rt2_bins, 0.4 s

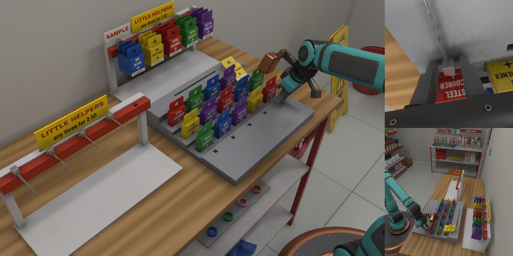R 440 -364 46, 33 -13 -93, 34 94 0, 30. Camera 313 716 854, 28 -68 -68, -91 -40 2

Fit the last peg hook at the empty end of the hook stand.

0 128 128 128 128 128 128 255
